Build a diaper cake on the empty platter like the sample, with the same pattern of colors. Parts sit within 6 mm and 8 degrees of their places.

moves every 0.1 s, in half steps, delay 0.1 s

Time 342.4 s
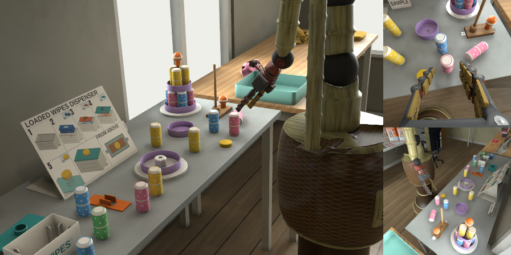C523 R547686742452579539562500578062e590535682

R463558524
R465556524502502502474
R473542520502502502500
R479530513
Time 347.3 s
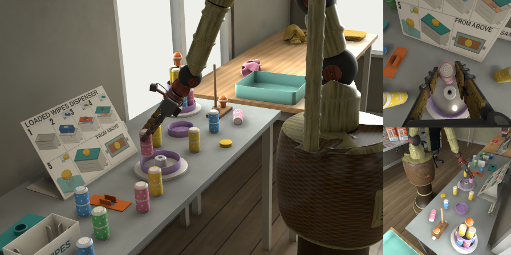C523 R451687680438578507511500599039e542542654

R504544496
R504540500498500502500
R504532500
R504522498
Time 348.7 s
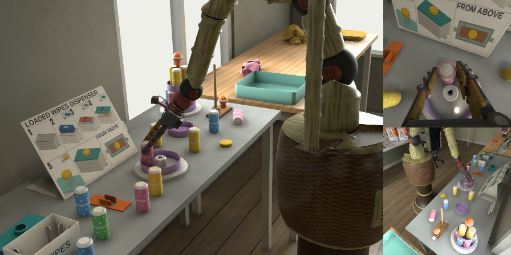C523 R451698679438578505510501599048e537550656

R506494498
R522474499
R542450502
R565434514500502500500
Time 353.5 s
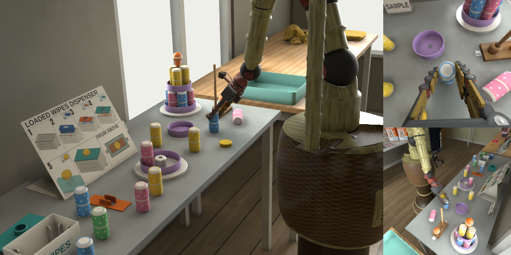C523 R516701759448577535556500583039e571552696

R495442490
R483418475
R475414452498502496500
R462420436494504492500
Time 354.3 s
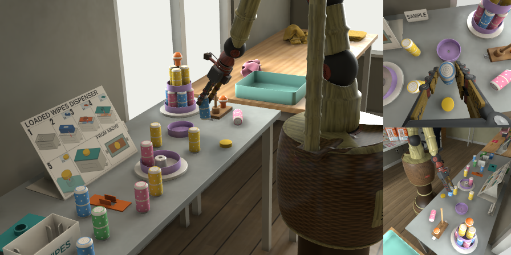C523 R504676740457584533560500580038e569531675

R458474429492506492500
R464482432492504494500
R464484432494506494500
R462488432494506494500
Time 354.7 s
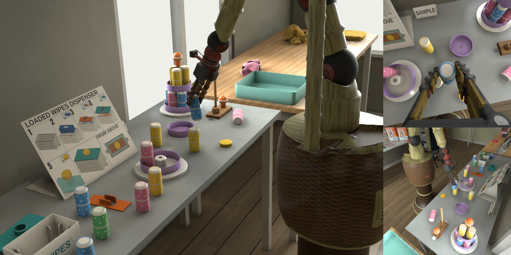C523 R495671725464589530564500577038e563523666

R458486425496506496500
R453488415496506498500
R447484407496508500500
R447484405500508502500
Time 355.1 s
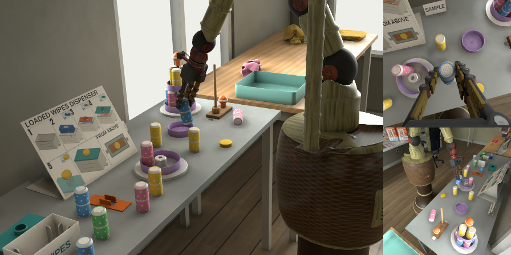C523 R484668709469590530568499573038e558520657

R445486405502508504500
R445484407504508506500
R445484407506508508500e471508448
R445484407509508511500e467508446
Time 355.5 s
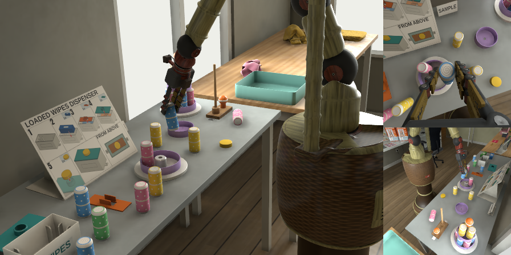C523 R472665689469589534573499569038e554520646

R445490411511508511500
R449502417511508513500
R460524432511506513500
R474552458511506511500
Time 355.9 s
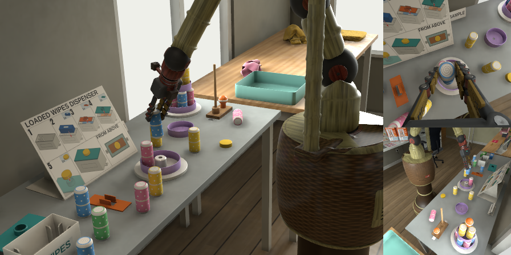C523 R460665670464583543577499564038e547522634

R489570481510504509500
R498576494506504508500
R504566500
R508550502
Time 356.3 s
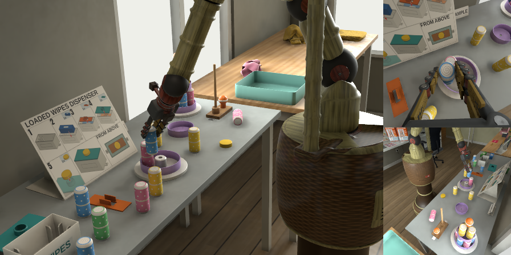C523 R457682666462578550579500561038e534536629

R506532500
R506514500
hold
hold
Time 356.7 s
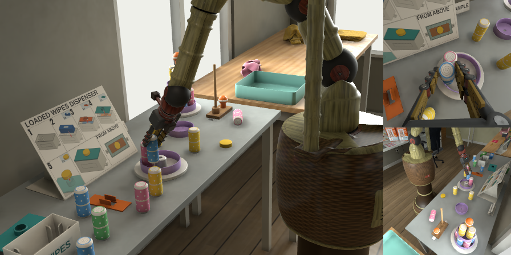C523 R457686666461578550579500561038e532539629

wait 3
R504496500
hold
hold
R502514508
R499532514
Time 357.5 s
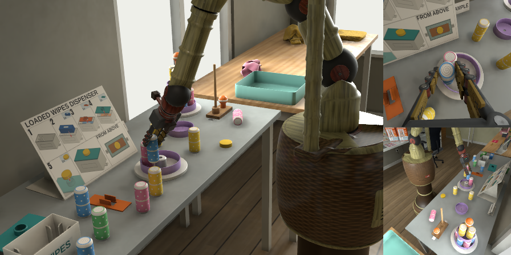C523 R457686666461578550579500561038e532539629

R499544510
R500540504500500502500
R504532500
R504520500
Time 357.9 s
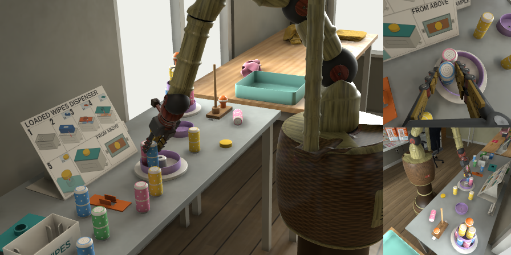C523 R456695668462578549579500561038e527545631

R504510500
hold
hold
R504498500500500500511
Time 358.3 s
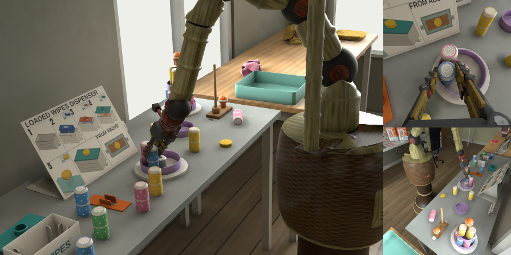C523 R457698668461578550579500561038e525548631

hold
hold
hold
hold
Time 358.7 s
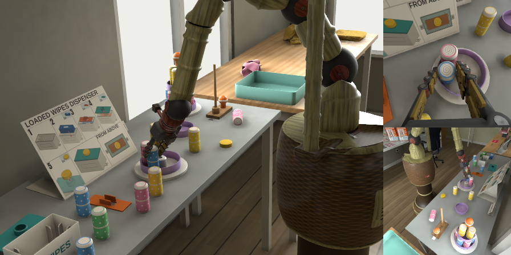C523 R457698668461578550579500561046e525548631

hold
R504480500
R504454500
R508426506500498500500
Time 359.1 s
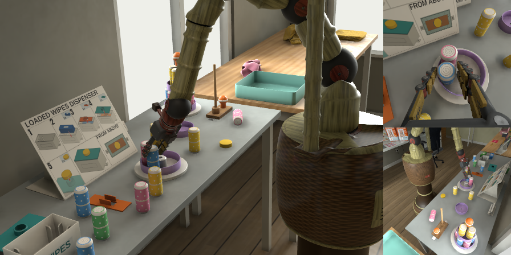C523 R457695668461578550579500561050e528545631

R515410515500496500500
R523412523496490498500
R528426530494482496500
R530446534494476494521
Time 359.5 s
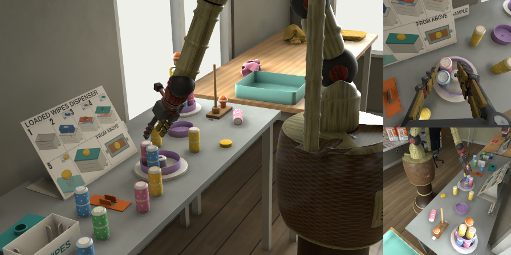C523 R461677673458579545574501567049e541531634

R530460534494472494500
R530470532494472492500
R532476534494472492500
R534482534494472492500
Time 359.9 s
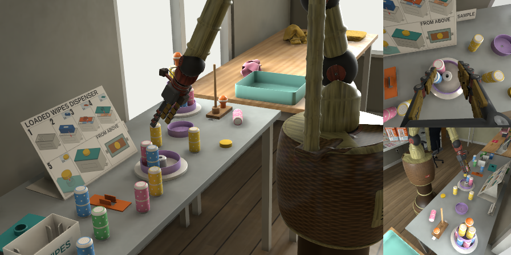C523 R466671680455583532558500581060e552525641

R536486536494472492500
R538488536494472492500
R538492538495472490500
R538496538495472490500
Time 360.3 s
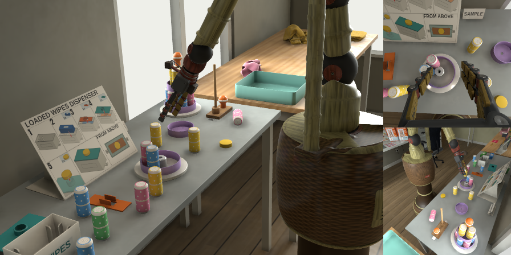C523 R473669686454587521542500591070e560524646

R538500538497472490500
R538500538497472488500
R538502538497472488500
R536504538499472488500
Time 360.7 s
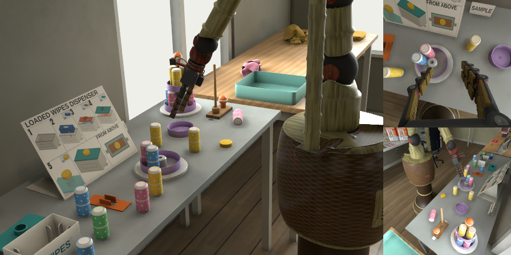C523 R481669696460591507520501598070e565525653

R538506536499472486500
R536504536499472486500
R536506538501472486500
R538508538501472484500
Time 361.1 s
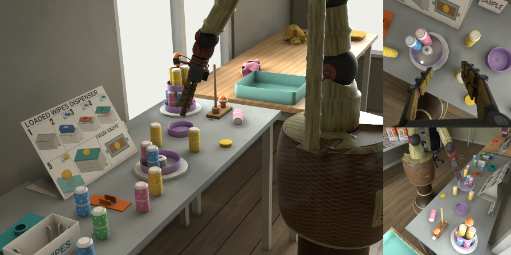C523 R488671704468595499499501600070e564526660

R536508538503474484500
R538510536503474484500
R538510536503472482500
R536510538505472482500
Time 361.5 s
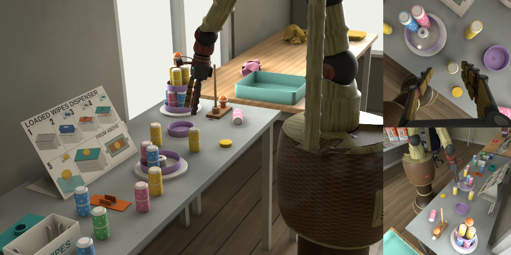C523 R496674712480598495478501598070e562529666

R536510538505472482500
R536510538507472482500
R536512536509472482500
R536512536509472480500
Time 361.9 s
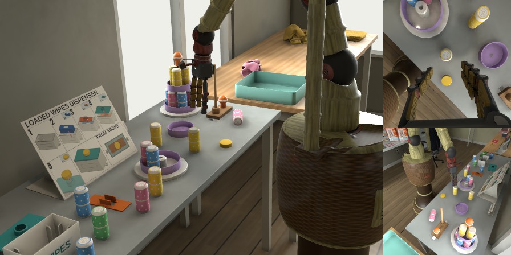C523 R503677720494600497459500591070e560532671

R536510536511472481500
R534510538513472483500
R534512538513470483500
R536512538515470483500
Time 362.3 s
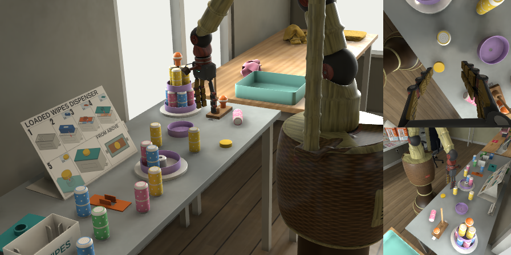C523 R510680728507600505440501580070e557534674

R536512538517472483500
R534512536517472483500
R534512536519472483500
R534512538521472483500
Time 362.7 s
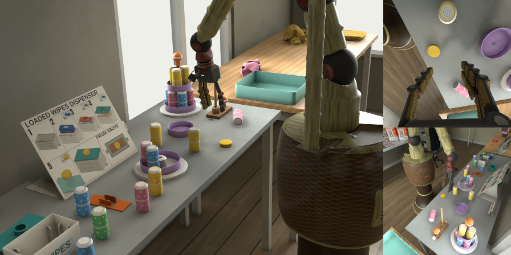C523 R518683736518597519425501566070e555537675

R534510538521472485500
R534510538521472485500
R534512538523472487500
R534514538525470487500
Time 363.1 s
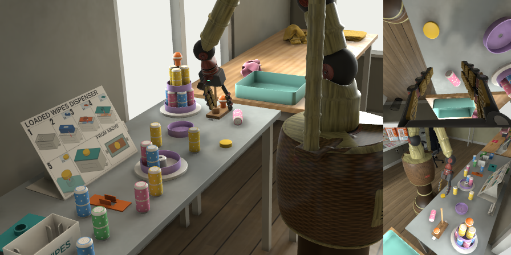C523 R525686745522590537413501550070e555540675

R532512536527470490500
R532512536527472492500
R532514536527472492500
R534516538527470492500
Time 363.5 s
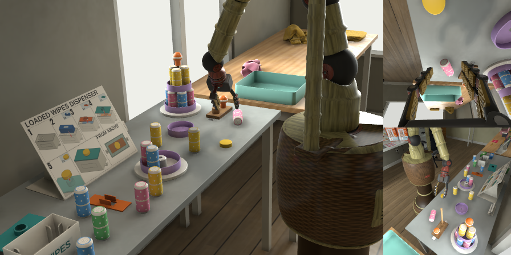C523 R530689752520581555406500533070e557543674

R534516540528470494500
R536518542526474498500
R538520544522478499500
R534522540516484499500
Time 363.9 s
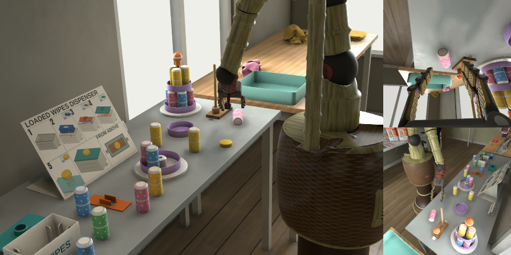C523 R538693763509567573401500512070e564554675

R526522530508490500500
R515516517
R508506504
Re509520488
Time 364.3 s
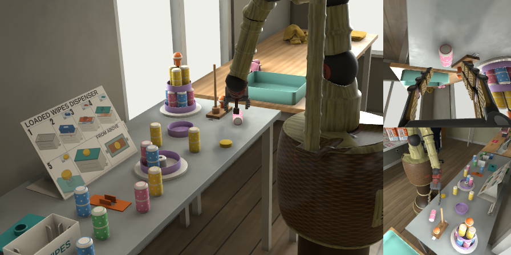C523 R541697768506565576400500508070e566559677

hold
Re502514492
hold
hold
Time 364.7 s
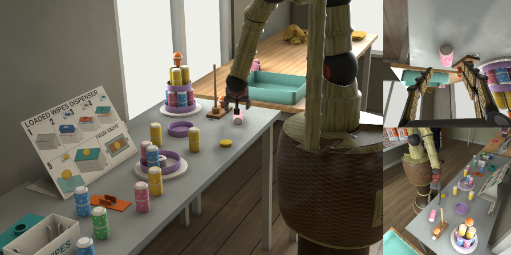C523 R542697767506565576400500508070e568560676

hold
R504516508500502500500
R507536516
R507552522
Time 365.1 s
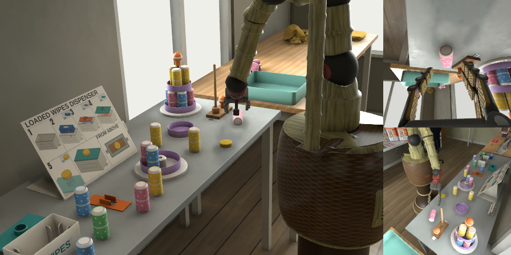C523 R542701769507565576400500509070e566564678

R505550522502500500500
R505542518
R505534514
R503526512
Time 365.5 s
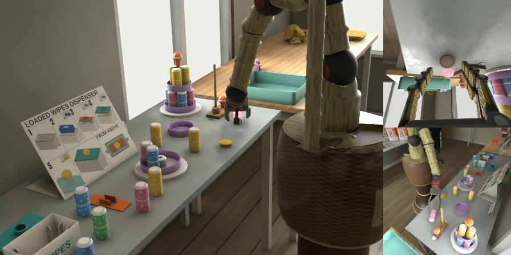C523 R543711774507564576400501509071e565573683

R504518508
R502508504
hold
hold
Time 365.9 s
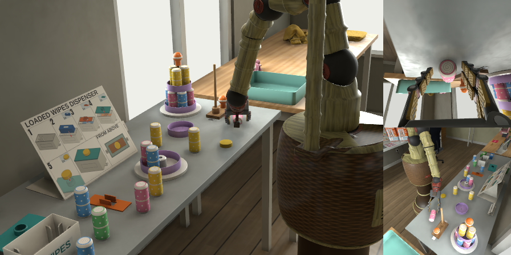C523 R543714775507564576400500509071e565576684

R500496498500500500466
hold
hold
hold
hold
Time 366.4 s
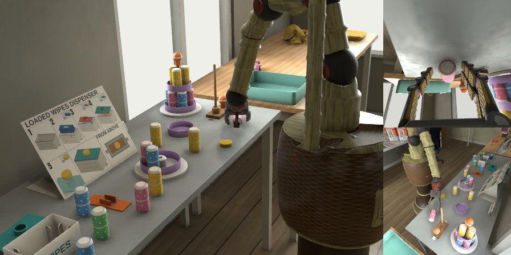C523 R543714775507564576400501509070e564576684

hold
hold
hold
hold
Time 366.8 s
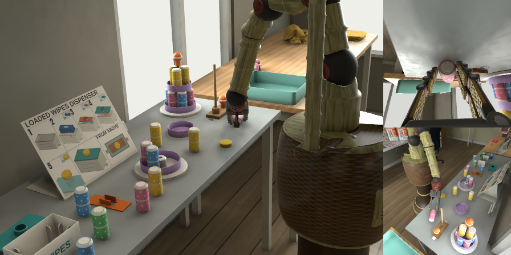C523 R543714775507564576400501509043e564576684

hold
hold
hold
hold
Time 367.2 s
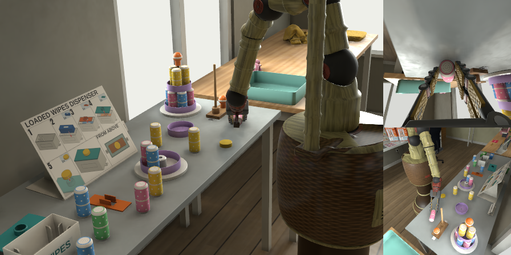C523 R543714775507564576400501509039e564576684

R502498498500500500496
hold
hold
hold
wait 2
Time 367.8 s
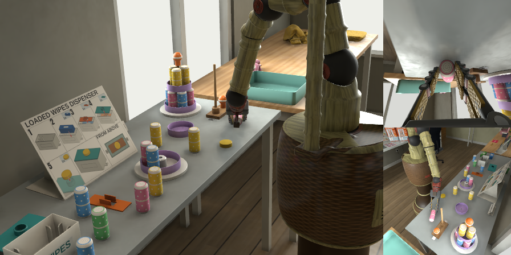C523 R543714775507564577400501509038e564576684

R500470496
R497442490
R484418473496504502500
R471418450492510502500
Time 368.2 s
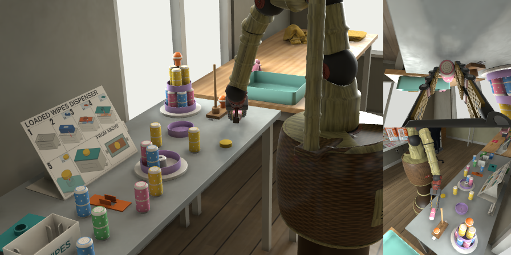C523 R541705772507565576400500509038e566567680

R461430440484518501500
R460450436478526503500
R460462436474528504500
R462466436472528506500
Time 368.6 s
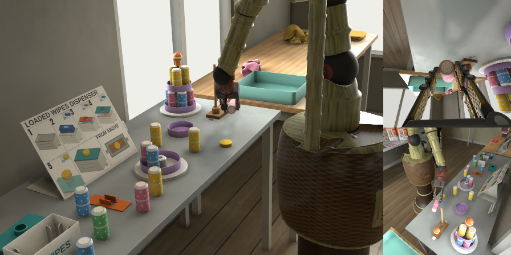C523 R533693759517575564403500525038e560552674

R462466438471528508500
R462466436473530510500
R462466436473530510500
R462464436473528512500
